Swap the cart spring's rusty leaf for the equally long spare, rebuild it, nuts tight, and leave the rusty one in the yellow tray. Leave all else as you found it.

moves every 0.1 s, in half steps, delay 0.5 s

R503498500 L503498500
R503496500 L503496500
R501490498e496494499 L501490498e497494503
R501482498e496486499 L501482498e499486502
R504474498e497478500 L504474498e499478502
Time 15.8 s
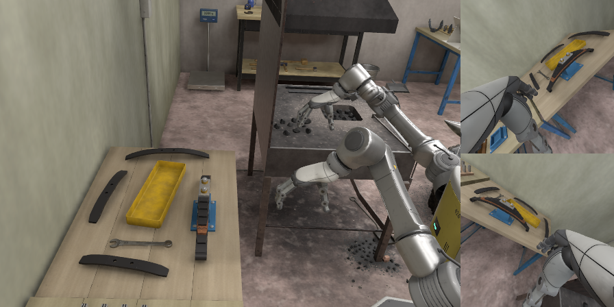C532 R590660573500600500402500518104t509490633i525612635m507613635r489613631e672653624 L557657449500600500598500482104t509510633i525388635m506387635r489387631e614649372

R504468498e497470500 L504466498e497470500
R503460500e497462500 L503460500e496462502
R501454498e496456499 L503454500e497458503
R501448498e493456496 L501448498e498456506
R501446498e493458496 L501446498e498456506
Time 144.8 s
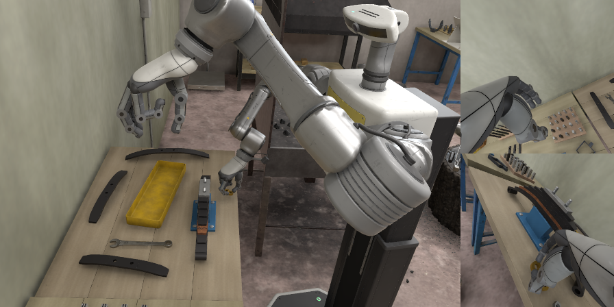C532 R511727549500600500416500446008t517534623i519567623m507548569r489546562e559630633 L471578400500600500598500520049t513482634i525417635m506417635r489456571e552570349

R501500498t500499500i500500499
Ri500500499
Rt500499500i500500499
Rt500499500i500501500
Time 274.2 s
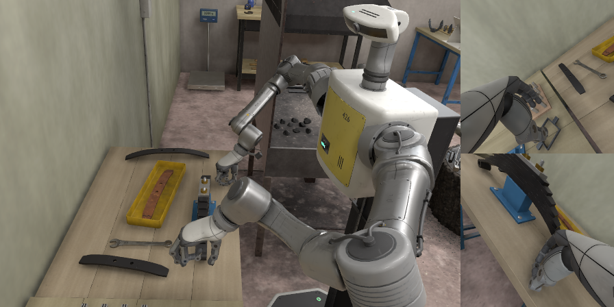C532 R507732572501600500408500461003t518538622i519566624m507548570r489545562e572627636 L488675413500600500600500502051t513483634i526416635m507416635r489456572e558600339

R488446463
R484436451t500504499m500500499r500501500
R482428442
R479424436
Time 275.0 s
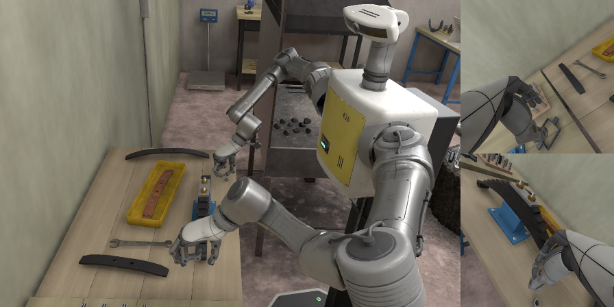C532 R504714562500600500408500462003t518538622i519566624m507548570r489546562e568620636 L488675413500600500600500502051t513483634i526416635m507416635r489456572e558600339

R473452415
R470464410
R470472410
R472480417
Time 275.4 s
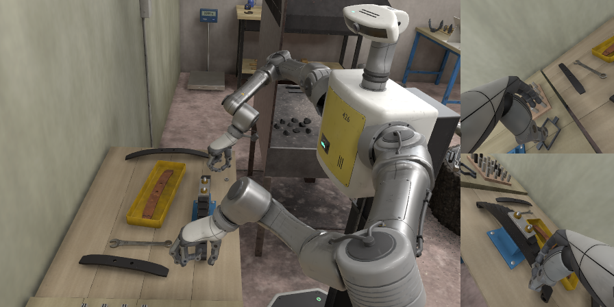C532 R499698548500600500408500462003t518538622i519566624m507548569r489546562e559622634 L488675413500600500600500502051t513483634i526416635m507416635r489456572e558600339

R475488428
R484498446
R492508467
R498514485
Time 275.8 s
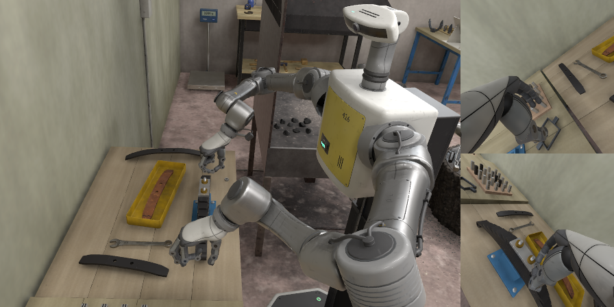C532 R492689530501600500408500461003t518538622i519566624m507548569r489546562e543636625 L488675413500600500600500502051t513483634i526416635m507416635r489456572e558600339

R500514494
hold
R502502501
hold
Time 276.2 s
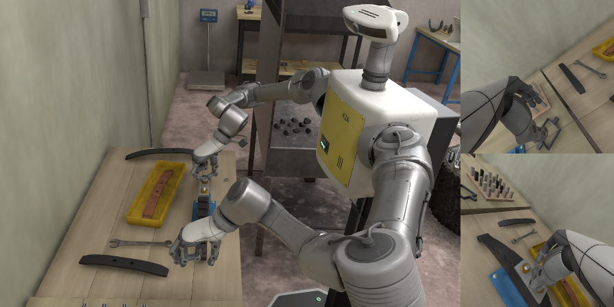C532 R487688516501600500408501461003t518538622i519566624m507548569r489546562e529647612 L488675413500600500600500502051t513483634i526416635m507416635r489456572e558600339

hold
hold
R502506501
R499512502e507514495
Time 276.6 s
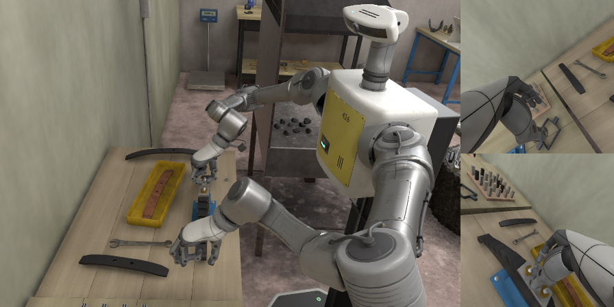C532 R487690514501600500408500461003t518538622i519566624m507548569r489546562e528650610 L488675413500600500600500502051t513483634i526416635m507416635r489456572e558600339

R500512500e507514495
R503510500
R503510500
R502510501
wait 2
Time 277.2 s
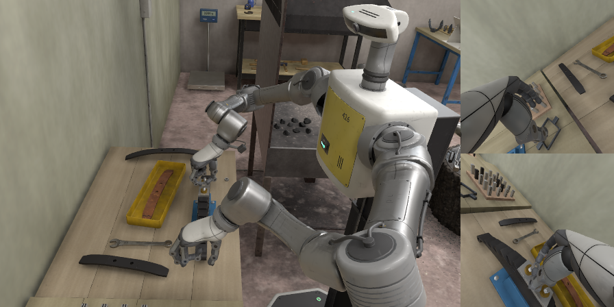C532 R486692514500600500408500461003t518538622i519566624m507548569r489546562e529651610 L488675413500600500600500502051t513483634i526416635m507416635r489456572e558600339

hold
R502502501t500502499i500498499
R502506501t500501500i500500501
Rt500499500i500501500
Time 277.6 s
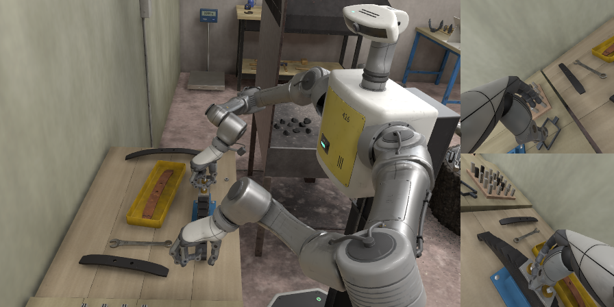C532 R486694514501600500408500461003t517537622i519565624m507548569r489546562e530652610 L488675413500600500600500502051t513483634i526416635m507416635r489456572e558600339

R502502501500496500500
R500502500500464500500t500499500i500501500
R500502500500434500500t500499500i500502500
R502500501500442500500t499496500i499505500
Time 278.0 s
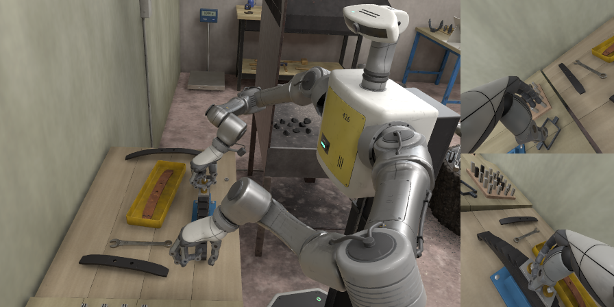C532 R486695514500600500408500461004t517537622i519565623m507548569r489546562e530653610 L488675413500600500600500502051t513483634i526416635m507416635r489456572e558600339

R502496501499462502500t499496500
R500496500497472500500i500502500
R501498498498474499500m500499505r500498504
R501498498500476500500i500499500m500500506r500499506
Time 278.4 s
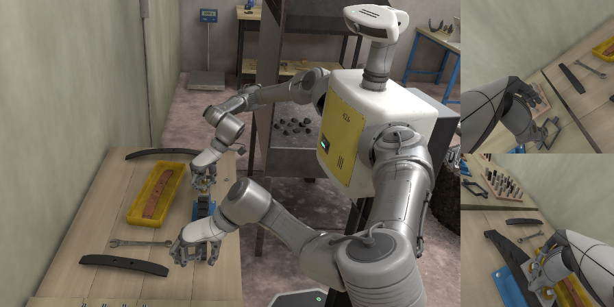C532 R486696514500600501416501446006t517535622i519567624m507548569r489546562e530650611 L488675413500600500600500502051t513483634i526416635m507416635r489456572e558600339

R502500494500474500500m500500507r500499506e473452503
R502500494497474500500t500502500m500500507r500499506e445388499
R504498495498478499500t501505500i500496500e433362489
R502496501500484500500e439366479
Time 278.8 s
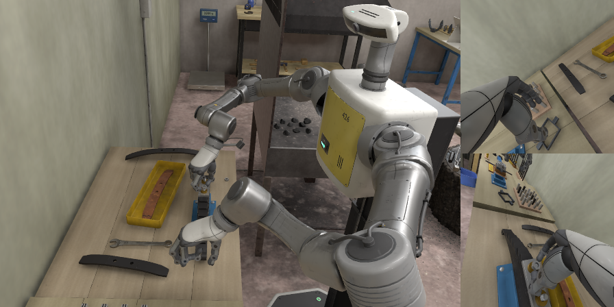C532 R486696514500600500435500424012t516531622i518571624m507548569r489546562e530641616 L488675413500600500600500502051t513483634i526416635m507416635r489456572e558600339

R503498497498486499500t500501500i500495500e439376463
R505500494497486497500i501495500e435378443 Le499498502
R503498500498488499500t500500499i501495500e434370424
R507502492500486497500i500495500e431372403
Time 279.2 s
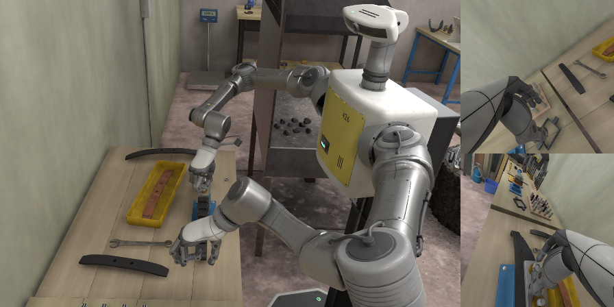C532 R486696513500600500451500413011t517531622i518570624m507547578r489544570e523629616 L488675413500600500600500502051t513483634i526416635m507416635r489456572e558600339

R507498495501486498500i500499500e428372370
R496494510503488503500t501506499i501497498m500500499r500500499e446384373
R495492512503488503500t501511497i501493496m500500497r500500497e466422402
R500496506503488500500t501513496i502489494e477454426
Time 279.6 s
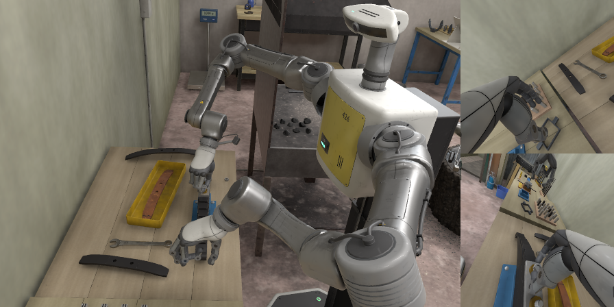C532 R486696513500600499461499408008t516532623i519565624m507547580r489544571e511601609 L488675413500600500600500502051t513483634i526416635m507416635r489456572e558600339

R503498503501486498500t501510497m500500496r500500497
R503498503501486498500t501510497i503487493m500500497r500500497
R503498503503488500500t500509497m500500497r500500497e489482461
Rt500509497m500500497r500500497
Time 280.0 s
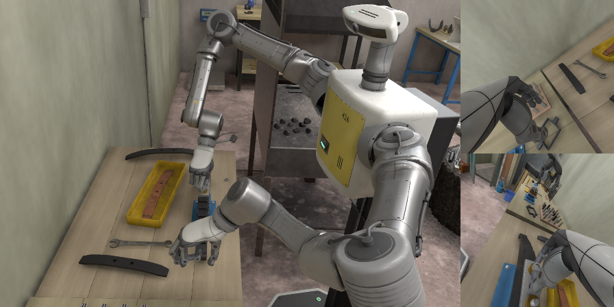C532 R486696514500600499470499405006t517534622i519564624m507547580r489544571e499576588 L488676413500600500600500502051t513483634i526416635m507416635r489456572e558600339

Rt500509498i501487494m500500497r500501497
Rt500509497m500500497r500501497
R504500501500512500500t500509497m500500497r500501497
R506500500500530500500t500509497m500500497
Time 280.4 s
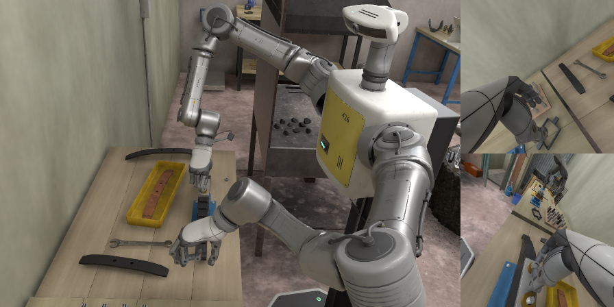C532 R486696514500600499479500402003t517536621i519564624m507547575r489544567e495569575 L488675413500600500600500502051t513483634i526416635m507416635r489456572e558600339

R507500501498544499500t500510497m500501497r500501498e547602637
R506500505498550499500t500510497i502490495e552612623
R505498507499552502500t500511496i502489494m500501499r500502499e544594586
R507500504502572501500t500510497e529594555
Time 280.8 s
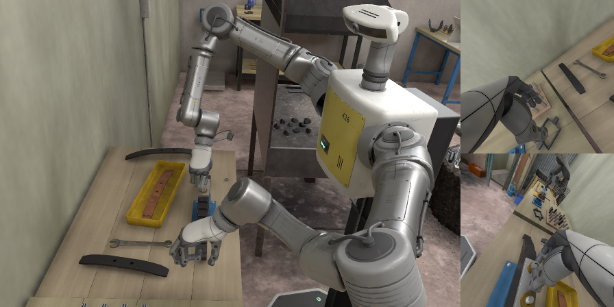C532 R486696514500600500480500402003t517536622i519564624m507547571r489545563e495568575 L488675413500600500600500502051t513483634i526416635m507416635r489456572e558600339

R504500501502600501500t500509497e509608524
R503498503500618503500t500509498
R504498501499622504500t500509497e452588442
R506498500502622504500t500509497
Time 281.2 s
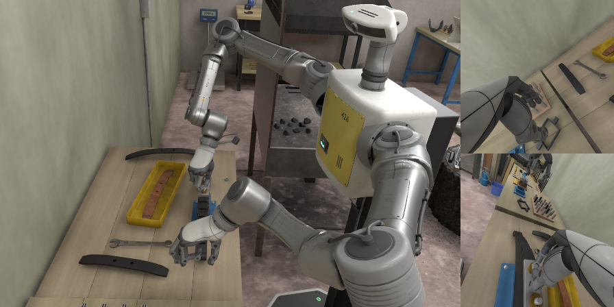C532 R486696514501600500450501413004t517536622i519564624m507548568r489546561e503585598 L488675413500600500600500502051t513483634i526416635m507416635r489456572e558600339

R504498498503624503500t500509497e438578395
R505498497503622500500t500510497e440548384
R505498497503622500500t500511497e439500378
R505498497504622501500t500511497e445466378
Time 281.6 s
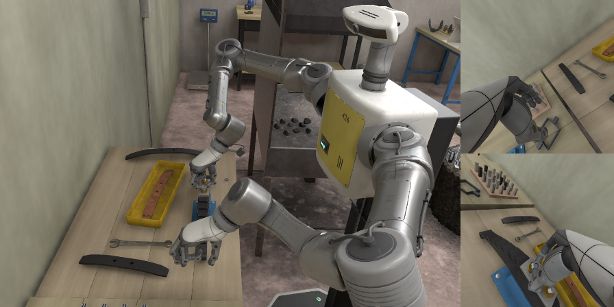C532 R486696515502600500405502469004t517536622i519564624m507548568r489547560e505605603 L488675413500600500600500502051t513483634i526416635m507416635r489456572e558600339

R504498495504620501500t500511497e458450397
R501498496503622500500t500511497e470440418
R500496497503624500500t500510497e484460451
R498496496501622498500t500510497
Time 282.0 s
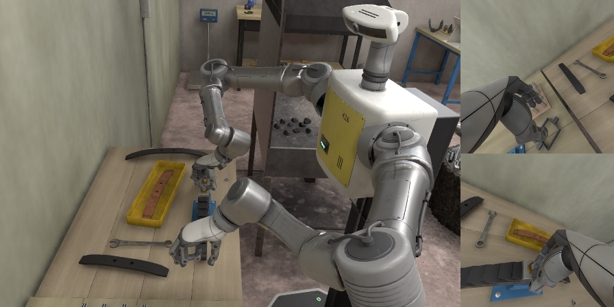C532 R487696515501600498417502556004t517535622i519563623m507548568r489547560e494619584 L488675413500600500600500502051t513483634i526416635m507416635r489456572e558600339

R497498497500620500500t500510496
R497498500500620500500t499509497
R497498500498622499500t500509497i503487494e519534551
R496498499498622499500t499509497
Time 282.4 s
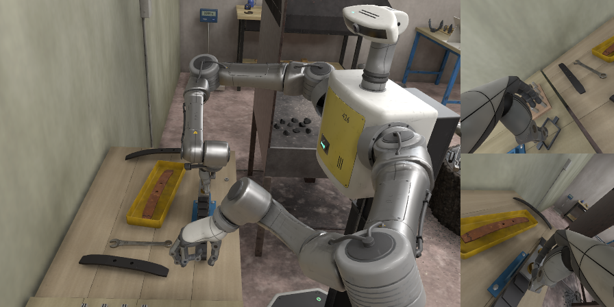C532 R487696514500600499492500600004t517536622i519563624m507548568r489547560e485609563 L488675413500600500600500502051t513483634i526416635m507416635r489456572e558600339

R496498502499622502500t499509497
R495498503499622502500t499509497
R496498505497622500500t499509497
R498498506497622500500t500509497
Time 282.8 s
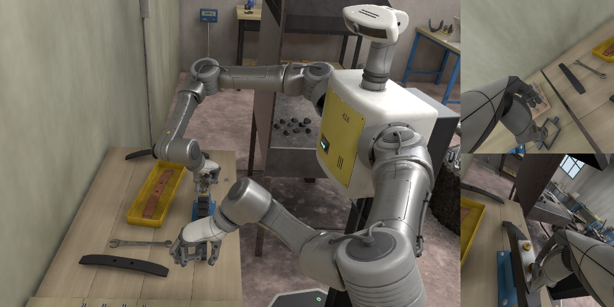C532 R487696513500600501573500569004t517536622i519564624m507548568r489547560e486613566 L488675413500600500600500502051t513483634i526416635m507416635r489456572e558600339

R498498506497622500500t500509497
R498498506497622500500t500509497
R499498507497622500500t500509497
R501498508497610500500t500509497
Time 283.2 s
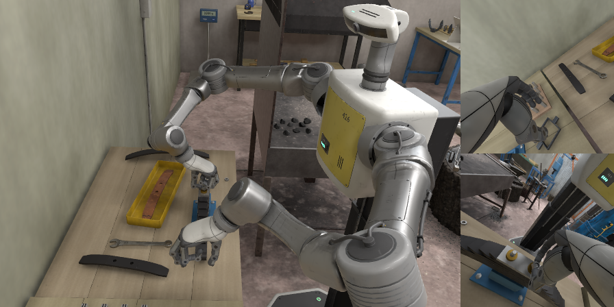C532 R486696513500600501599501486003t517537622i520564624m507548568r489547560e492618582 L488675413500600500600500502051t513483634i526416635m507416635r489456572e558600339

R502498507496594502500t500509497
R502500504499584502500t500508497i501488494e505430512
R502498504499558502500t500503499i500494498
Rt500500501i500500501
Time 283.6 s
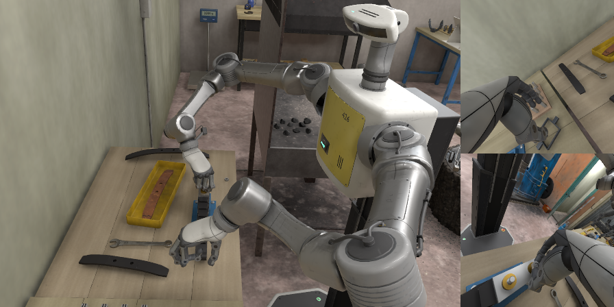C532 R486696513500600502551501414003t517537622i520564624m507548568r489547560e505618601 L488675413500600500600500502051t513483634i526416635m507416635r489456572e558600339

Rt500499500i500501500
R503498503
Rt500499499i500501499
Rt500498500i500501500
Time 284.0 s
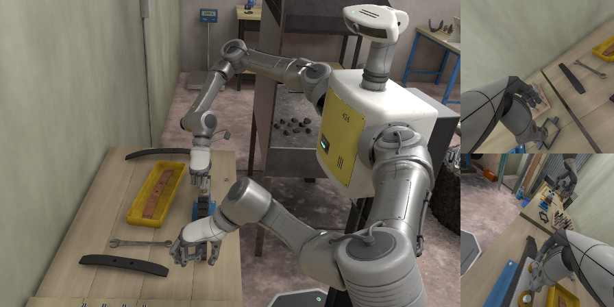C532 R485696514500600501486501401003t517537622i520564624m507548568r489547560e512607610 L488675413500600500600500502051t513483634i526416635m507416635r489456572e558600339

Rt499495500i499504499m500500502r500499502
Rt499496501i498505499m500499506r500498505
Ri498504499m500500506r500499506
Ri499501499m500500507r500499506
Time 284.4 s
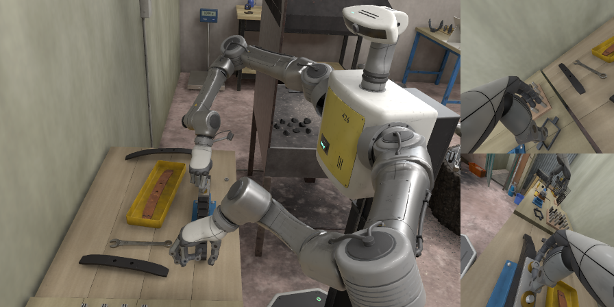C532 R486696514500600500481500402006t517536622i520567625m507548568r489547560e512603610 L488675413500600500600500502051t513483634i526416635m507416635r489456572e558600339

Ri499499500m499500506r500499505
Rm499499505r500498504
Rr500499503
Rm500500502
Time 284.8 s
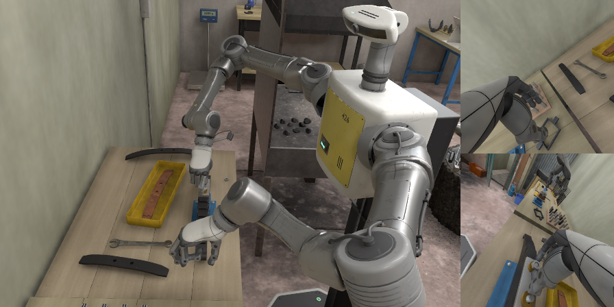C532 R486696514500600500481500402012t517531622i519571624m507547572r489545564e512603610 L488675413500600500600500502051t513483634i526416635m507416635r489456572e558600339

Rr500500501
R503500500500478500500
R504500498500444500500
R504500498500424500500
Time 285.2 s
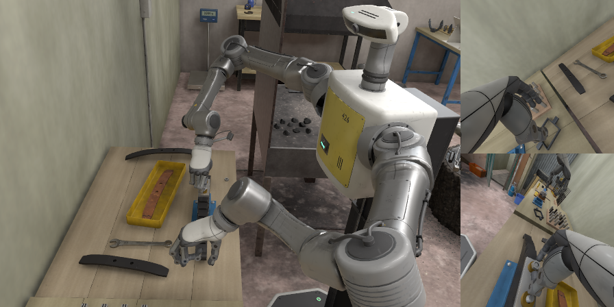C532 R486696514500600500481500402012t516531622i518571624m506547579r489544570e512603610 L488675413500600500600500502051t513483634i526416635m507416635r489456572e558600339

R503498497500408500500
R502498494500392500500
R502500494500382500500
R503498497500380500500
R503498497503378500500
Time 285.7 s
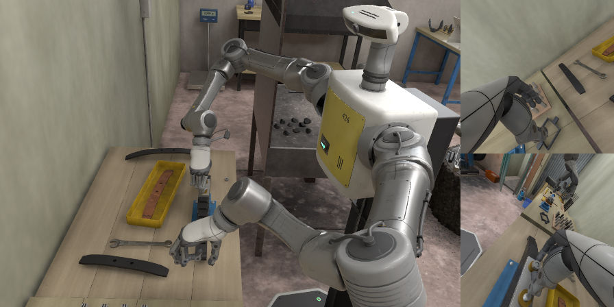C532 R486696514500600501500501400012t516531622i518571624m507547580r489544571e512608610 L488675413500600500600500502051t513483634i526416635m507416635r489456572e558600339

R504498498504380501500
R504498498504380501500
R504498501503378503500
R503498503503378503500e463474415
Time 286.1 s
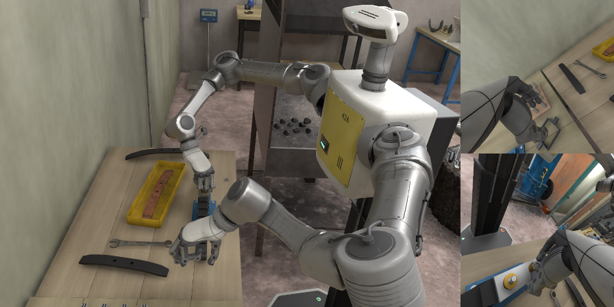C532 R486696514500600499569500428012t516531622i518571624m507547580r489544571e503617600 L488675413500600500600500502051t513483634i526416635m507416635r489456572e558600339

R503498503503380503500
R502498501503380503500
R502500504503378503500
R500500506503378503500e486454456
